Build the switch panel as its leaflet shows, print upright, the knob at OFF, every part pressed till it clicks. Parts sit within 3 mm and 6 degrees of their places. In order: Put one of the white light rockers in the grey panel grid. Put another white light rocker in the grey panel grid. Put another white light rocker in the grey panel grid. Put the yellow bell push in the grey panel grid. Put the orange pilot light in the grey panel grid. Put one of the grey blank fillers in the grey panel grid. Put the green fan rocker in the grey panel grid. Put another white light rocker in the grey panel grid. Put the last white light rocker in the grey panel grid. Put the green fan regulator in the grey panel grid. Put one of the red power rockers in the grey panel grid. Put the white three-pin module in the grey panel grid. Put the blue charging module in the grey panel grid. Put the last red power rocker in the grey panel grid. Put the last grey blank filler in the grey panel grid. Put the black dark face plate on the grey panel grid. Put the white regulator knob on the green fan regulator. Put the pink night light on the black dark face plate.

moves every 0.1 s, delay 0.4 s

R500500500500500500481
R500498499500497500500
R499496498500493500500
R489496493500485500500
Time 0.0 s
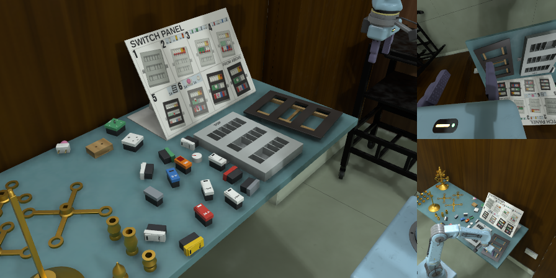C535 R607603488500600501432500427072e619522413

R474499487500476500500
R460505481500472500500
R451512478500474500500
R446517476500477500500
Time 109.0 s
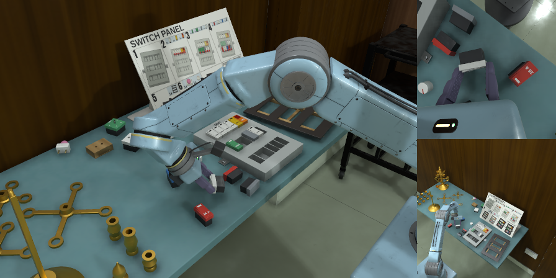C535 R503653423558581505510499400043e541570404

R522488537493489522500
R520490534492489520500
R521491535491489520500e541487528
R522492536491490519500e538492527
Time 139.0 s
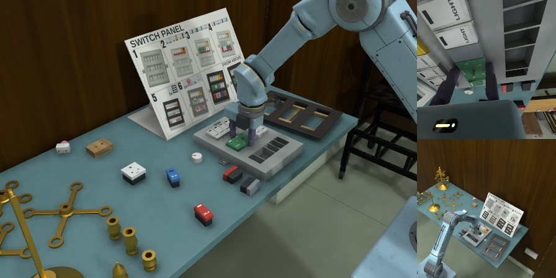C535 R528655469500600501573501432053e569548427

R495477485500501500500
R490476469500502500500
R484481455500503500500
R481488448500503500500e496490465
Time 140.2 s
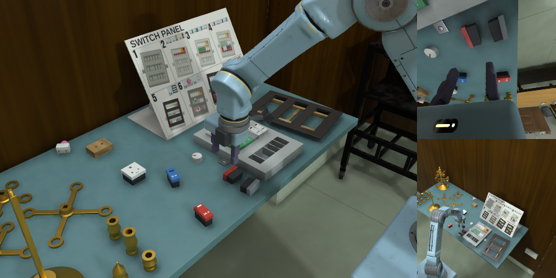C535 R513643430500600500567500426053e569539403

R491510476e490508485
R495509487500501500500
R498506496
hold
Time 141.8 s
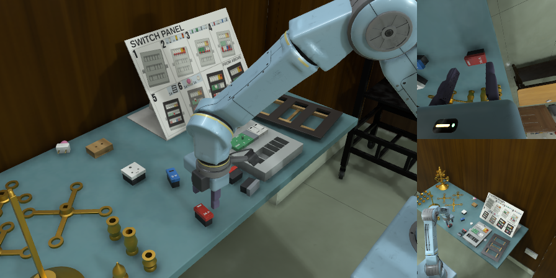C535 R503649403500600500563500422053e561544387

R499505500
hold
hold
R499500501500500500485
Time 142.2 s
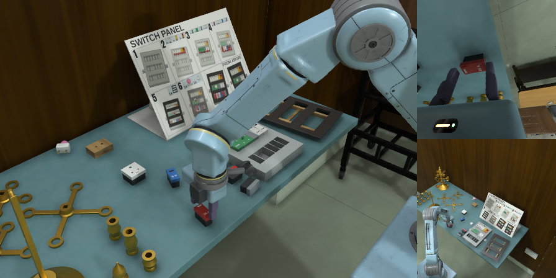C535 R502656402500600500563500422053e557548387

hold
R500500500
hold
hold
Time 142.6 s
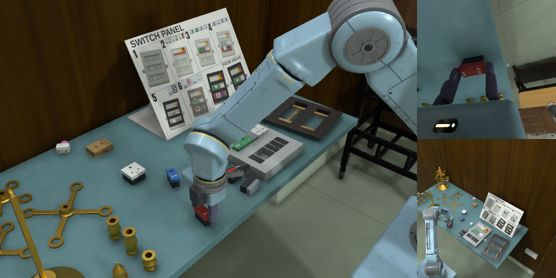C535 R501658402500600500563500422048e556549387

hold
hold
hold
R500492500
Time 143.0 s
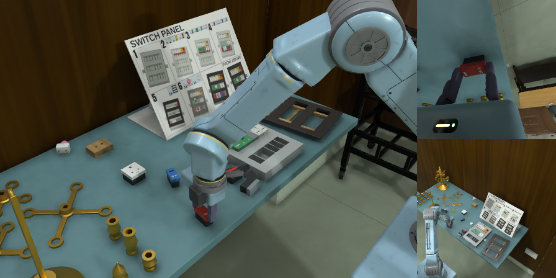C535 R501658402500600500563500422044e556549387

R502484503
R511477515500499501500
R521476529500497500500
R530478542500496500500
R534484547500496500500
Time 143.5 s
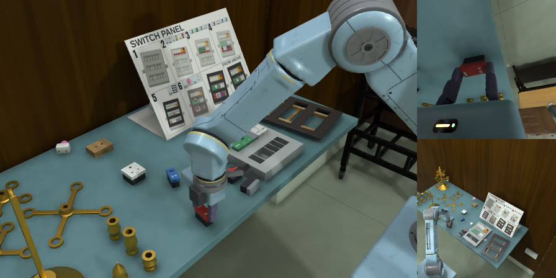C535 R501657402500600500563500422043e556548387

R536488551500496500500
R537491552500496500500e521489524
R537494552500496500500
R535498549500496500500
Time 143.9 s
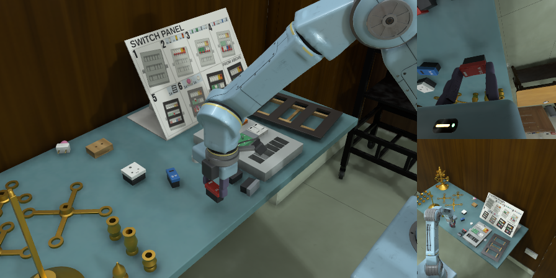C535 R509647414500600500566500424043e565540394

R531505543500497499500
R524510533500497499500
R513513518
R505513506
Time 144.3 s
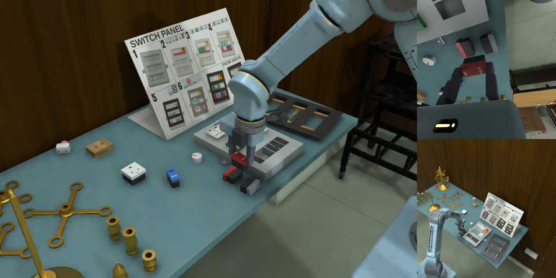C535 R525643436499600500570500429043e575535405

R500508501
R500503500
R500500500
hold
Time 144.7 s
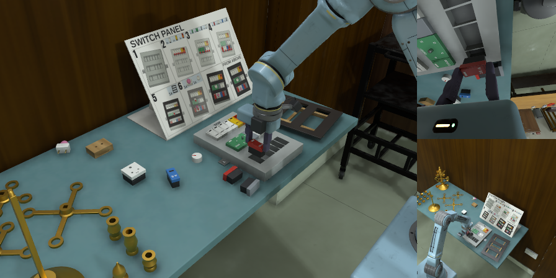C535 R536646450500600500573500432043e577536414

hold
hold
hold
hold
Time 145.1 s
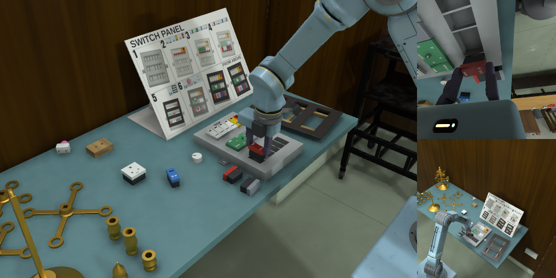C535 R536649450500600500573500432043e576537415

hold
R499501500500500501500
R499503500
R500506500
R500509500
R500509500
R500507500
hold
